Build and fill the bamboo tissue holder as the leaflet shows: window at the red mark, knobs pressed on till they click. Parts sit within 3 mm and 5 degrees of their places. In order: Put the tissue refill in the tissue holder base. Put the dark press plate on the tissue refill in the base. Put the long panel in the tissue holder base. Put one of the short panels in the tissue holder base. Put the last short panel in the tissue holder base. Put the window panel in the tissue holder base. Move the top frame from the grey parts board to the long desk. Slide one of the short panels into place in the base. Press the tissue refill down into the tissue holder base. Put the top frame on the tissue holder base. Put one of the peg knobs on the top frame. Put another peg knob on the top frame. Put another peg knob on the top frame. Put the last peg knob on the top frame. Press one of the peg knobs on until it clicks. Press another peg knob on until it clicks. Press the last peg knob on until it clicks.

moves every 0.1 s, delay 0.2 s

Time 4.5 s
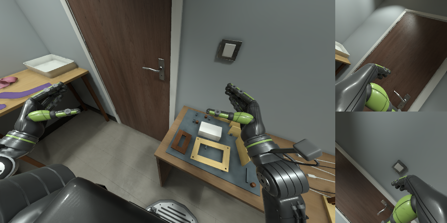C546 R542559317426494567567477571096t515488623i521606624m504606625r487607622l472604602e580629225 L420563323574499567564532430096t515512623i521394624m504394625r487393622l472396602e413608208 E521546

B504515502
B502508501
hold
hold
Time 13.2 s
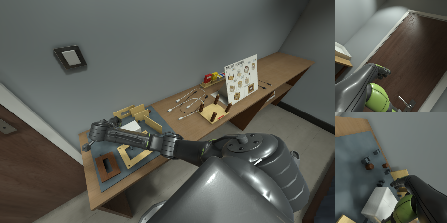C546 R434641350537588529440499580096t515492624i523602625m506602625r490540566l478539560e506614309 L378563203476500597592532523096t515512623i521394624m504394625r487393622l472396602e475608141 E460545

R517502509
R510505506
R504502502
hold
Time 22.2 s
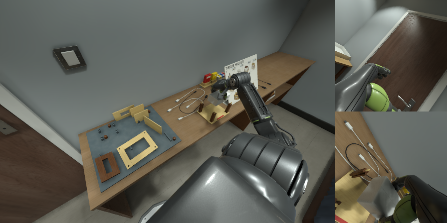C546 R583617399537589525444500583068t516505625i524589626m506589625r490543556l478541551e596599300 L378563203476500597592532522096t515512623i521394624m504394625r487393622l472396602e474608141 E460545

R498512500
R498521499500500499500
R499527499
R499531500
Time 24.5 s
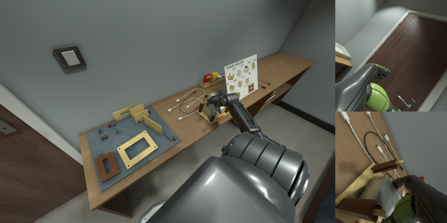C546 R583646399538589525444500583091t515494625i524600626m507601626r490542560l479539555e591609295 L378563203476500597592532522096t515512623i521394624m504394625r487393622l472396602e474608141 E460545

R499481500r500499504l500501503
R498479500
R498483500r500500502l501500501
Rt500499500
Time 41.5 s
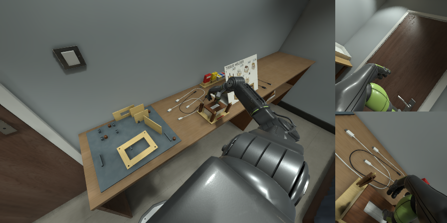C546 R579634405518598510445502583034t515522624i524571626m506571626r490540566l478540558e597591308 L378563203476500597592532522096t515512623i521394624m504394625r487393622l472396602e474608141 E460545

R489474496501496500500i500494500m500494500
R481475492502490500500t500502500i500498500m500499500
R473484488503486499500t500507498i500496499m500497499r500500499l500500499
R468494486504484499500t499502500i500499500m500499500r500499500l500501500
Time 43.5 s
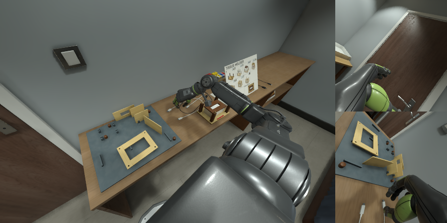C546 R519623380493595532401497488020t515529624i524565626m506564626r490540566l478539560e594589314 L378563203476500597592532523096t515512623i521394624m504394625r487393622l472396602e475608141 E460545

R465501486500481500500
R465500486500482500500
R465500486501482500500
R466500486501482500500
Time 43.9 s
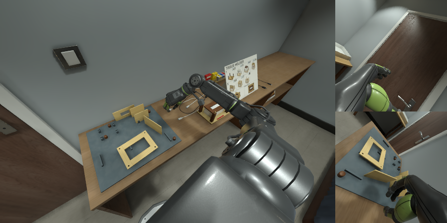C546 R504624374485595529408497461020t515529624i524565626m506564626r490540566l478539560e586590321 L378563203476500597592532523096t515512623i521394624m504394625r487393622l472396602e475608141 E460545

R466501486501482500500
R466501487501482500500
R466501486501482500500
R468502487501483500500
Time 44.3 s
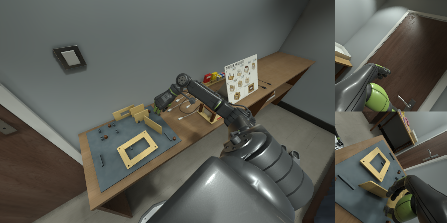C546 R490624368478594525422499438020t515529624i524565626m506564626r490540566l478539560e573595327 L378563203476500597592532523096t515512623i521394624m504394625r487393622l472396602e475608141 E460545

R478506491501489500500
R489509496501495501500
R497507498500498501500
hold
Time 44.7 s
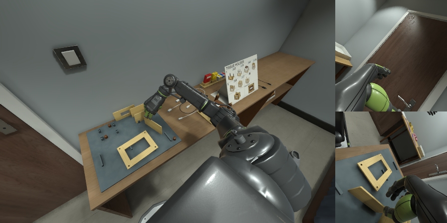C546 R479626363474594522436500423020t515529624i524565626m506564626r490540566l478539560e561598330 L378563203476500597592532523096t515512623i521394624m504394625r487393622l472396602e475608141 E460545

R500500500
hold
R500501500
R500512500501500499500
R500523501501499499500
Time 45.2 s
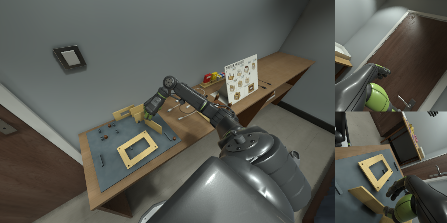C546 R478628363473594522437499422020t515529624i524565626m506564626r490540566l478539560e560599330 L378563203476500597592532522096t515512623i521394624m504394625r487393622l472396602e475608141 E460545

R500525500
R501520500
R500511500
hold
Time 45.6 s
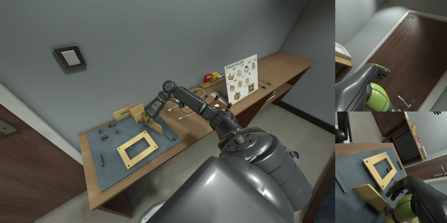C546 R478635363473594522438500422020t515529624i524565626m506564626r490540566l478539560e560601329 L378563203476500597592532522096t515512623i521394624m504394625r487393622l472396602e475608141 E460545

hold
R500499500
hold
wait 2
R501500500
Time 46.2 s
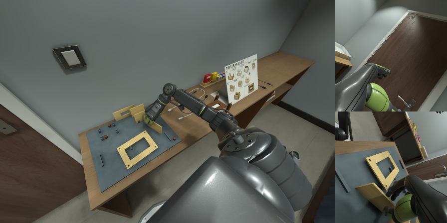C546 R478638363473594522438500422020t515529624i524565626m506564626r490540566l478539560e560602328 L378563203476500597592532522096t515512623i521394624m504394625r487393622l472396602e475608141 E460545

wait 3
Rt500505500i500494500m500495500
hold
Rt500505500i500494500m500494500
Rt500505500i500494500m500494500
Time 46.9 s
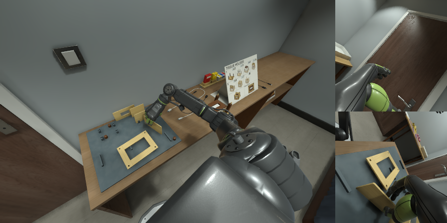C546 R479638363473594522438500422018t515530624i524563626m506563626r490540566l478539560e560602328 L378563203476500597592532522096t515512623i521394624m504394625r487393622l472396602e475608141 E460545

Rt500505500i500494500m500494500
Rt500505500i500494500m500494500
Rt500505500i500495500m500495500
Rt501505498i499497498m500498498
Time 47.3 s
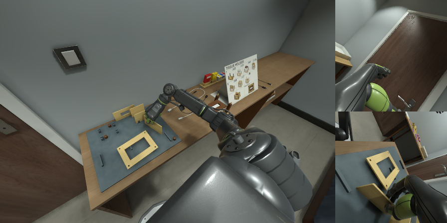C546 R479638363473594522438500422003t515537625i524555626m506555626r490540566l478539560e560602328 L378563203476500597592532522096t515512623i521394624m504394625r487393622l472396602e475608141 E460545

Rt501511496i498495497m500496497r500500497l501501498
Rt502515494i498494497m499495496
Rr500500497l501501497
Ri498493497m499493496r500500497l501500497
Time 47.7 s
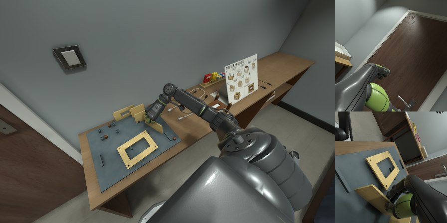C546 R479638363473594522438501422000t515538625i524553625m507554626r490541566l478539559e560602328 L378563203476500597592532522096t515512623i521394624m504394625r487393622l472396602e475608141 E460545

R500496500i498492497r500500497
R500490500m500493497r500500497l500500498
R500484500r500500497l500500498
R500480500
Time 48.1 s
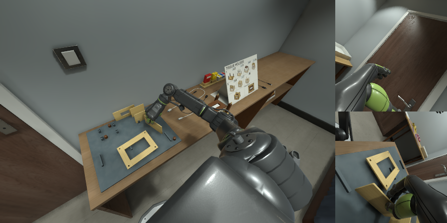C546 R479638363473594522438500422000t515539624i524553625m506553625r490540561l479540556e560602328 L378563203476500597592532522096t515512623i521394624m504394625r487393622l472396602e475608141 E460545

R499482500r500501497l500501498
R499490500
hold
Rt501513495r500501499l500501498
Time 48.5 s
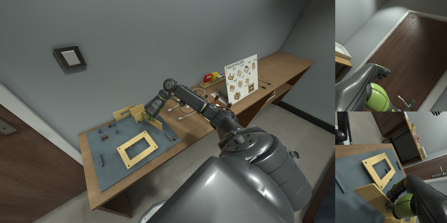C546 R479631363473594522438501422000t515539624i524553626m506553625r490540559l479540553e560600329 L378563203476500597592532522096t515512623i521394624m504394625r487393622l472396602e475608141 E460545

hold
R503496501500501500500
R507489504500504500500r499501499
R515485508500509500500
R525484512500514501500
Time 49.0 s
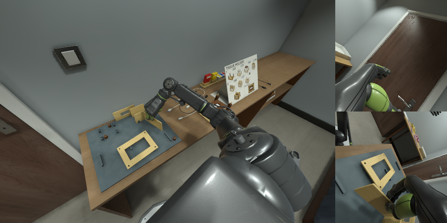C546 R479630363473594522437500422000t515539624i524553625m506553625r490542557l478541551e561599330 L378563203476500597592532522096t515512623i521394624m504394625r487393622l472396602e475608141 E460545

R531485514500517501500
R533485515500519501500
R532486516500519500500
R532487516500518500500
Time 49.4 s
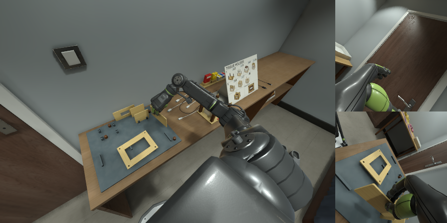C546 R489624368477594527424500435000t515539624i524553625m506553625r490543556l478542551e571596328 L378563203476500597592532522096t515512623i521394624m504394625r487393622l472396602e475608141 E460545

R532488516500518500500
R532489516500519501500
R531489516500519501500
R531490516500518500500
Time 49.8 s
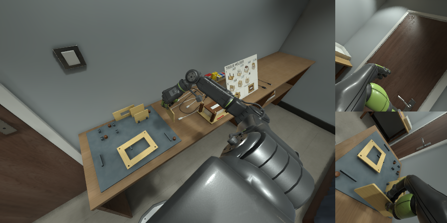C546 R503618375485593532409499459000t515539624i524553625m506553625r490543556l478542551e584589323 L378563203476500597592532522096t515512623i521394624m504394625r487393622l472396602e475608141 E460545

R532492516500518500500
R531493516500519500500
R531493516500519500500
R531494516500518500500
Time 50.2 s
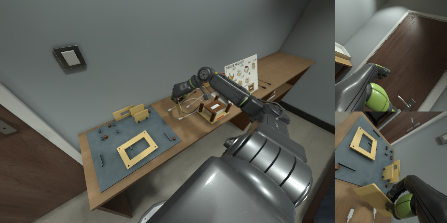C546 R518614382493593535401498485000t515539624i524553625m506553625r490543556l478542551e593584318 L378563203476500597592532522096t515512623i521394624m504394625r487393622l472396602e475608141 E460545

R531495516500518500500
R531495517500519500500
R531495517500519500500
R530496516500518500500
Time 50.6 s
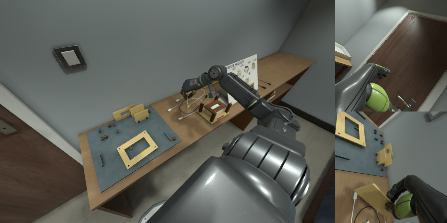C546 R532612389501593536401496513000t515539624i524553625m506553625r490543556l478542551e597585313 L378563203476500597592532522096t515512623i521394624m504394625r487393622l472396602e474608141 E460545

R530496516500518499500
R531496517500519499500
R531497517500519500500
R530498516500518500500
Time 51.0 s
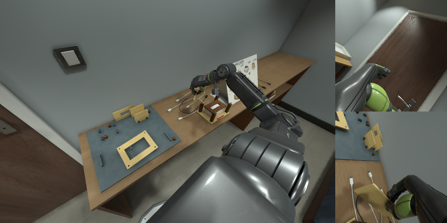C546 R546610396510594534408496540000t515539624i524553625m506553625r490543556l478542551e598586310 L378563203476500597592532522096t515512623i521394624m504394625r487393622l472396602e474608141 E460545

R530499516500518500500
R531498517501519500500
R530498517501519500500
R530499517500518500500
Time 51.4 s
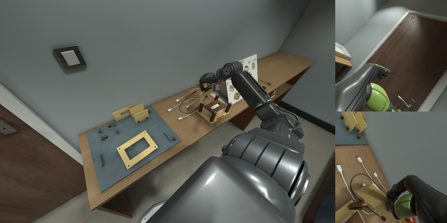C546 R560609403518594529423495564000t515539624i524553625m506553625r490543556l478542551e598586310 L378563203476500597592532522096t515512623i521394624m504394625r487393622l472396602e474608141 E460545

R524503514500515500500
R513508508500509499500
R505508503501504499500
hold
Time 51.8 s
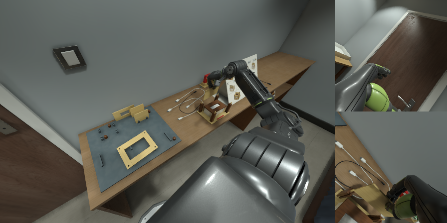C546 R574610410524594524442494581000t515539624i524553625m506553625r490543556l478542551e598585311 L378563203476500597592532522096t515512623i521394624m504394625r487393622l472396602e474608141 E460545

hold
hold
hold
hold
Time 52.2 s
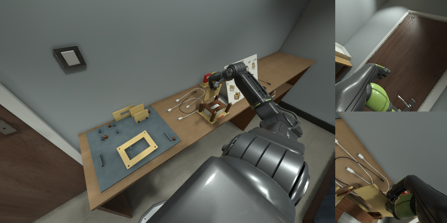C546 R575612410526594524445494583000t515539624i524553625m506553625r490543556l478542551e598586310 L378563203476500597592532522096t515512623i521394624m504394625r487393622l472396602e474608141 E460545

hold
R497499501
hold
R498499500
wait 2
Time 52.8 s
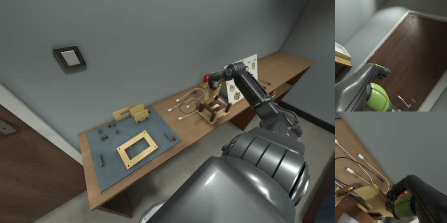C546 R575612411526594524445494583000t515539624i524553625m506553625r490543556l478542551e598586311 L378563203476500597592532522096t515512623i521394624m504394625r487393622l472396602e474608141 E460545

R498500499501500499500
R497501498503500498500
R497503498503500498500
R498505499
R499506501
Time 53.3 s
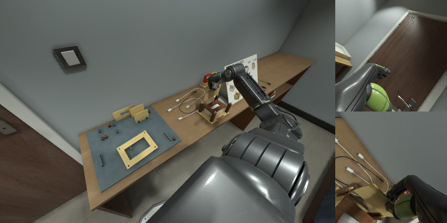C546 R575613410527593526445493583000t515539624i524553625m506553625r490543556l478542551e598587310 L378563203476500597592532522096t515512623i521394624m504394625r487393622l472396602e474608141 E460545

R499505501t502513496i498494498
hold
hold
hold
